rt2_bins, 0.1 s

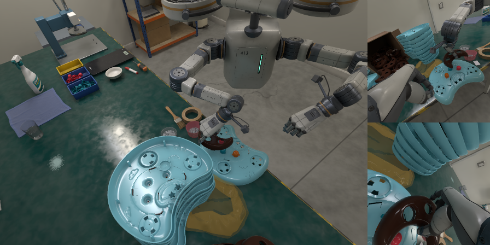R 430 -178 111, -24 -19 -95, 62 -78 0, 50, tips 15 2 125, 15 90 126, 6 45 63, -10 42 56, -22 41 51. L 447 131 221, -16 -29 -94, -58 80 -15, 0, tips 15 -39 124, 17 -51 125, 6 -44 69, -10 -41 61, -21 -40 55. Camera 1032 -115 904, -64 -18 -74, -15 98 -10

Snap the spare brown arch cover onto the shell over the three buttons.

0 129 142 124 127 128 122 160 128 129 128 128 128 128 128 128 128 127 129 127 128 128 128 128 128 128 128 128 128 255 128 128 128 128 128 128 128 128 128 128 128 128 128 128 128
